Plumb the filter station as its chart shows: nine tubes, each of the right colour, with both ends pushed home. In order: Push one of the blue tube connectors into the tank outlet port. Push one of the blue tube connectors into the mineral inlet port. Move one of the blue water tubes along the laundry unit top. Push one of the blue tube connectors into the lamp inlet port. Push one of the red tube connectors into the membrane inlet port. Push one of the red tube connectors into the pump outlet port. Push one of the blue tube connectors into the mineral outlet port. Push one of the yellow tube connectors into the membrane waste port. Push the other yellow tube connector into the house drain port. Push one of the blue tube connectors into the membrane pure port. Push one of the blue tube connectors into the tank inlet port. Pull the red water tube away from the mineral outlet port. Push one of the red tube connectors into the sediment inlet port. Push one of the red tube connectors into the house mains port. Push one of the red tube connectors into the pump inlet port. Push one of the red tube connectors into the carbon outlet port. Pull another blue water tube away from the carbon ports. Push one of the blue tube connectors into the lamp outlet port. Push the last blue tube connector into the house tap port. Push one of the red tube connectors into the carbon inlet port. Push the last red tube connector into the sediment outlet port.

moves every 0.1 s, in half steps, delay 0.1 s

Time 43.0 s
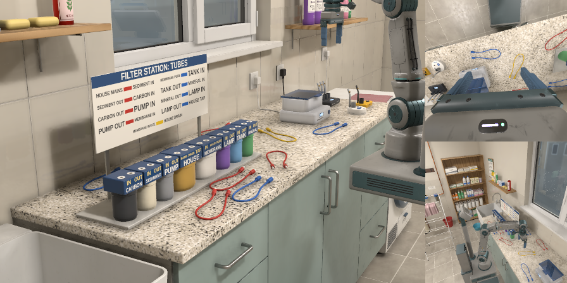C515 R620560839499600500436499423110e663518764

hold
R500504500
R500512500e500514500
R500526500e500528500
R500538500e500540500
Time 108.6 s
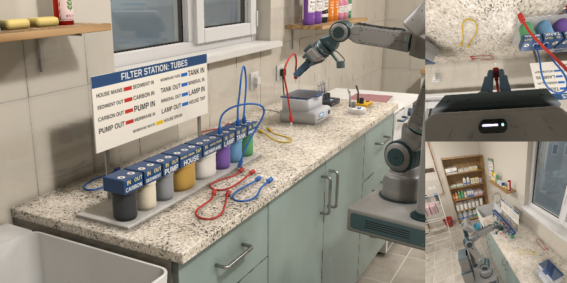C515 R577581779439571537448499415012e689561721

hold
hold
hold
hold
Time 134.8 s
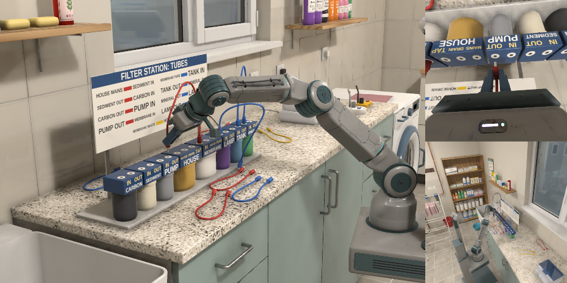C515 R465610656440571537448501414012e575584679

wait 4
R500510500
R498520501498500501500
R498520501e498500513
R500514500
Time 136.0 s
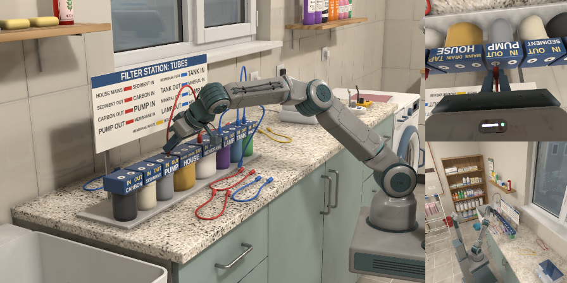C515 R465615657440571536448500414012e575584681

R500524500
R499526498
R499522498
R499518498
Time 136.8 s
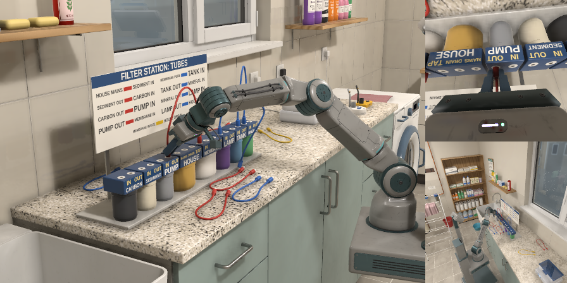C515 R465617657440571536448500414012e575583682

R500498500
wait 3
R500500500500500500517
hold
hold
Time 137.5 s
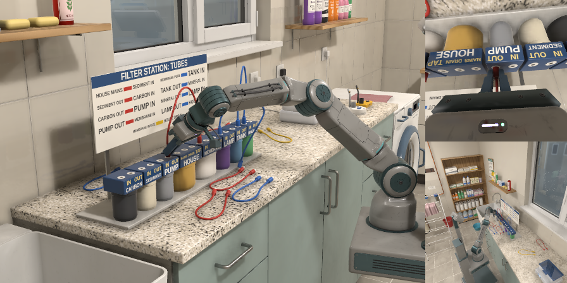C515 R465617657440571536448500414023e575584681

hold
R500500500
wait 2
R531494485
R566486470
R595472470e565440514
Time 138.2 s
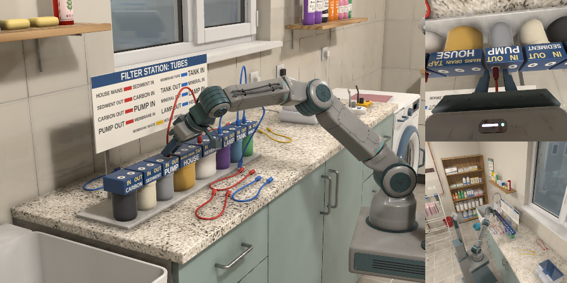C515 R467617656440572536448500415029e576582681

R607468482e580436520
R613466501e593434523
R614464516
R608468538
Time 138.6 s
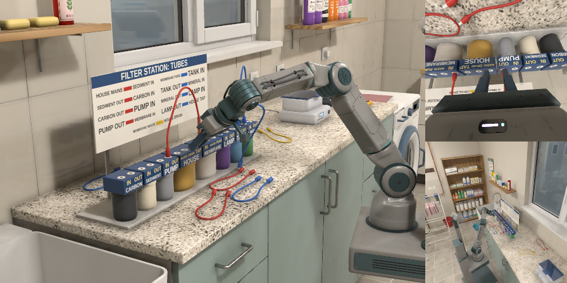C515 R489611652440571536448500414029e593569685

R605474553
R602484567
R596494577
R588508584
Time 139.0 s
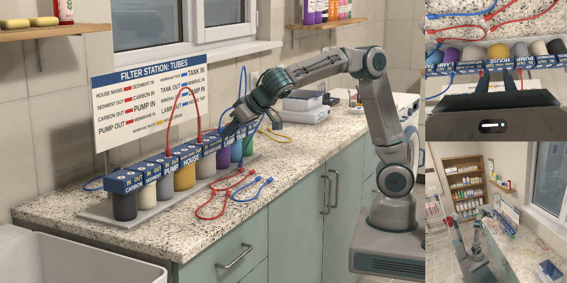C515 R511606662439571536448500414029e620557687

R581516588499500498540
R576526591499500498540
R570536592501500497540
R563546593501502497540
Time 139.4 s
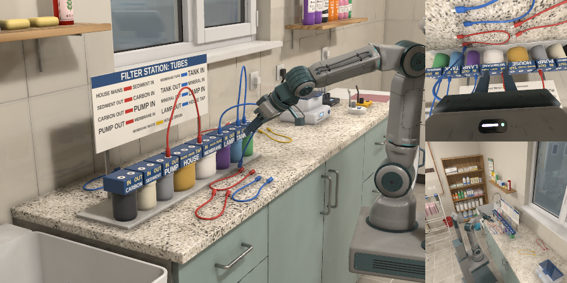C515 R528609680439571536449499414029e648555679

R558552591499502498540
R550558589499500498540
R544562583500500500539
R535560570
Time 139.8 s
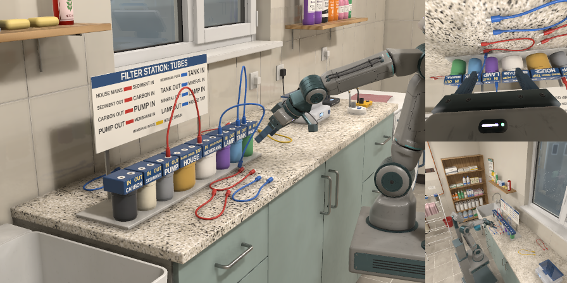C515 R540620699440572536448499414102e661557675

R526554554
R516544541501500497500
R510534531
R505520518
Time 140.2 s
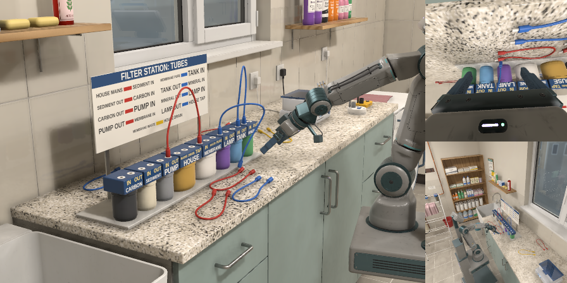C515 R546631712440572536448500414110e661557675

hold
hold
hold
R465490511496506505460
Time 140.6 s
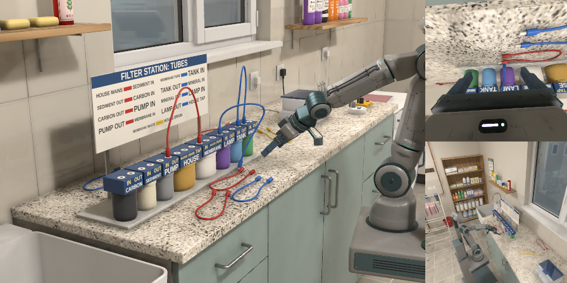C515 R547634714441572536448500414110e660557675

R430486518491512509460
R414508518491518512460
R424534508490520515464
R443556500490518515500
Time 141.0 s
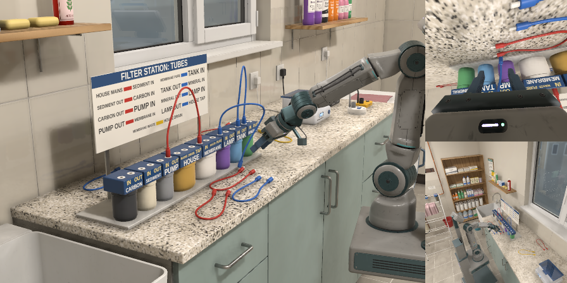C515 R533634717440570538440492420039e649555678

R459566500491516512500
R469554506491512509500
R471534514495506507500
R476516518497504504500
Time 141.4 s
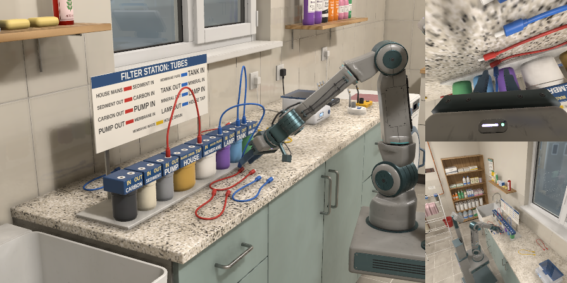C515 R524646718439568541433483428034e633555689

R480504518
R489500513
hold
hold
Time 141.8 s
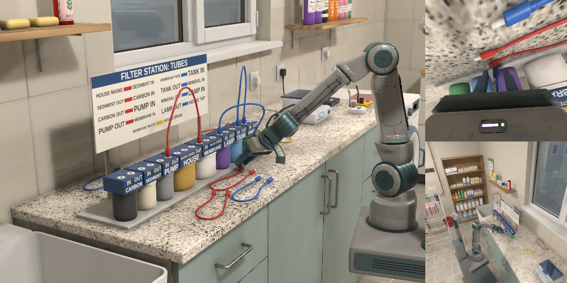C515 R521647721438567541432481429034e628556695

R500498500500500500466
hold
hold
hold
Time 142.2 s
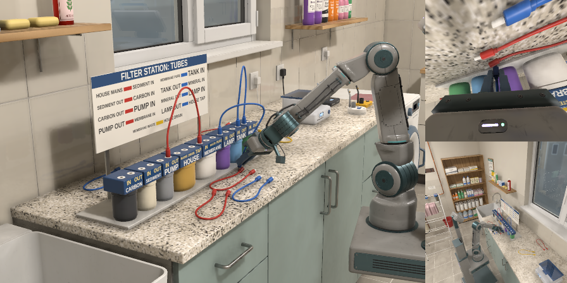C515 R521647721438567541432481429012e629556695

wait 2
R509470504502498499500
R518440508501498497500
R525426516502496495500
R523432529501494493500
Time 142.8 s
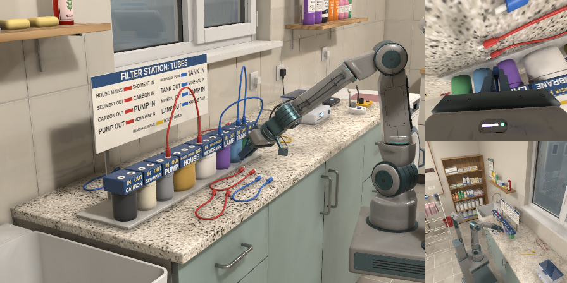C515 R523641722439568541433482428012e633555690

R523432537501492490500e538500479
R527424549500492488500
R532422562499490487500
R536424576501488486500
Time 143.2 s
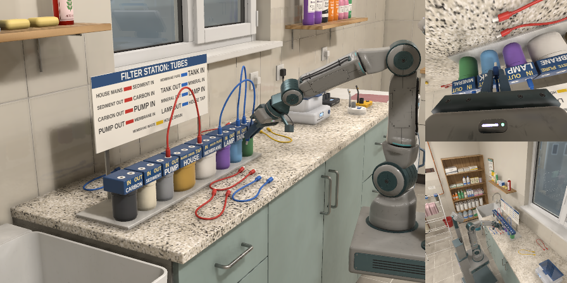C515 R529623731442572537436487424012e642555684

R537432582503488485500
R533444592502488483500
R527458597502486483500
R509480594502486483500
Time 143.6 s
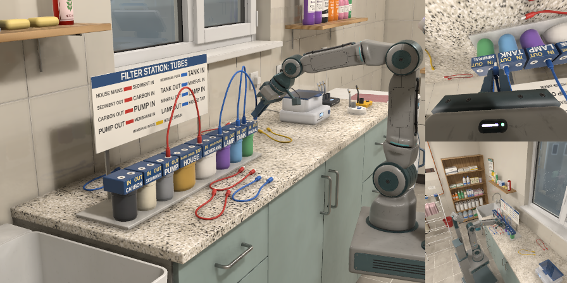C515 R536610749447578532443495418012e644555686

R490498581502490487500
R476510559501494493500
R473510538
R482506517
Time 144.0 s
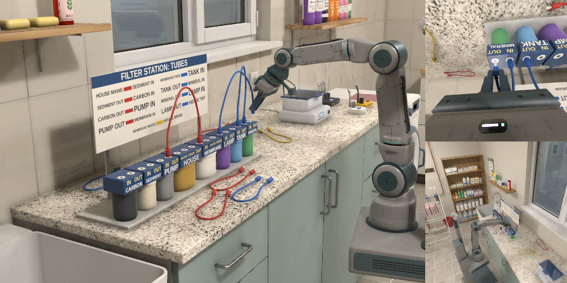C515 R534609764451582529448499414012e634555694

hold
R500500500
hold
hold
hold
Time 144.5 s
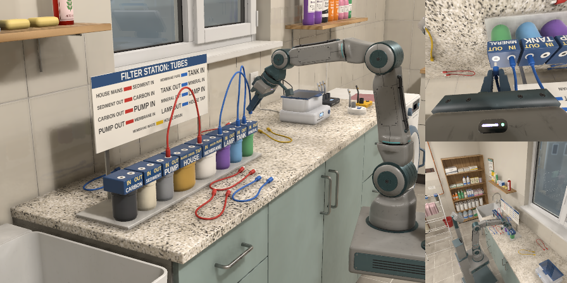C515 R532610765451582530448500415012e632556696

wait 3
R496508500
R492516502499500498500
R492516502
R498508501
R502506499
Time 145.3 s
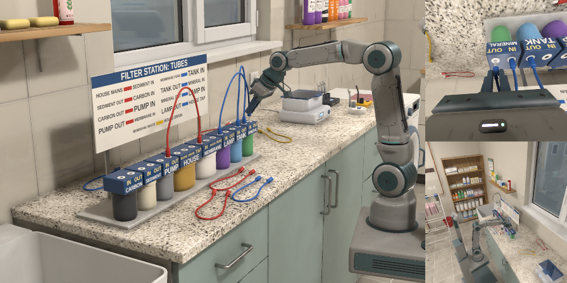C515 R531612765452582529448500415012e631556697

R500506500
R498512501
R500516500
R502520499
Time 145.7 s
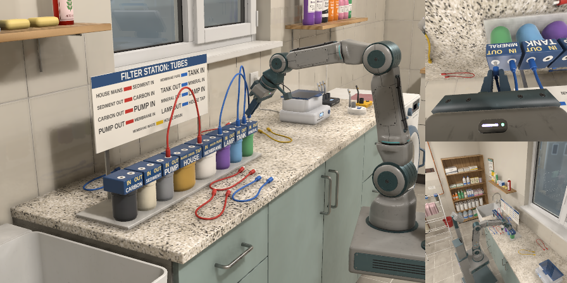C515 R531614765451582529448500415012e630556698

R500526500
R500526500
R500526500
R500522500
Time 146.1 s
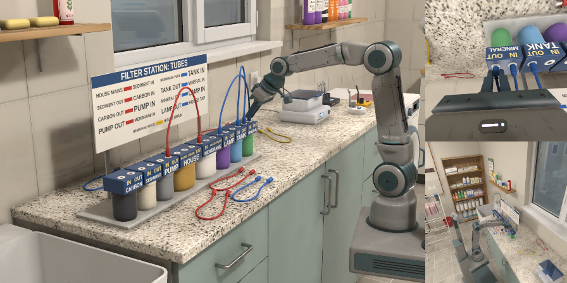C515 R531617765450582530448500415012e631556697

R500516500
R500508500
R500498500
hold
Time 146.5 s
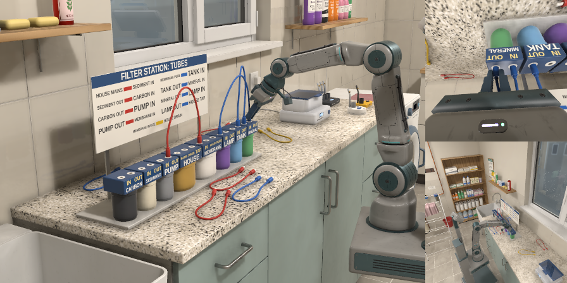C515 R531617765450582530448500415012e631556697

R500496500
hold
hold
R500498500500500500517
hold
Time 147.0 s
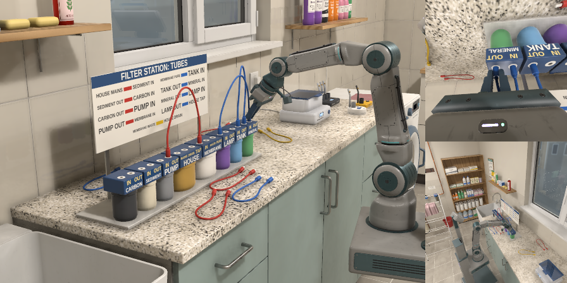C515 R531617765452583529448500415012e630556698

hold
R500502500
hold
hold
